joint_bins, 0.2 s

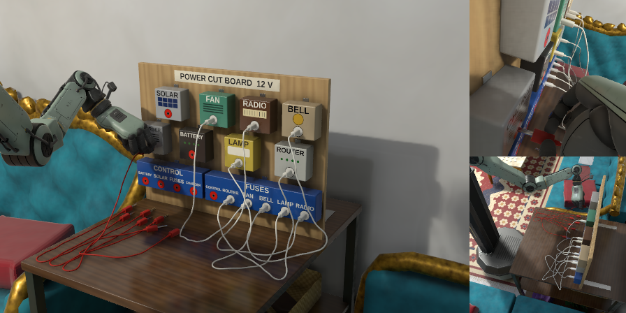R joints -24 41 67 -45 -106 111, 749 125 190, 36 -5 -93, -6 -100 3, 1, tips 21 42 129, 25 70 132, 8 55 75, -14 52 67. Torso joints 645. Base. Camera -471 -949 694, 81 50 -31, 52 -85 -1

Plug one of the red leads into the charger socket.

126 120 138 123 139 135 0 127 129 128 128 128 128 128 128 128 128 128 128 128 128 128 128
